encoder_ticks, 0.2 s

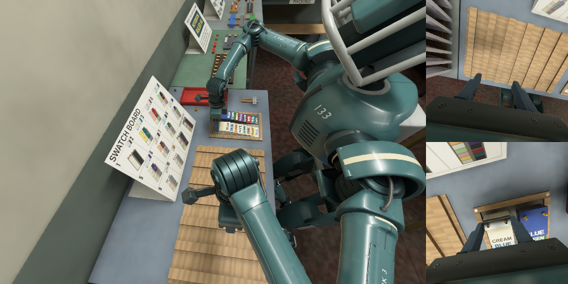R joints 97 44 -111 111 -91 74 -113, 422 -175 847, 1 0 -100, 0 -100 0, 57. L joints 94 72 -69 126 -73 109 57, 329 290 1031, -1 0 -100, -1 -100 0, 66. Torso joints 344. Base. Camera 331 442 1515, 12 -60 -79, -99 -12 -5
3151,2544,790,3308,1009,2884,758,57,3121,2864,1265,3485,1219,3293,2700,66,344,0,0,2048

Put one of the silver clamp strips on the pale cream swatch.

3149,2548,789,3306,1008,2883,753,46,3121,2864,1265,3485,1219,3294,2700,66,344,0,0,2048
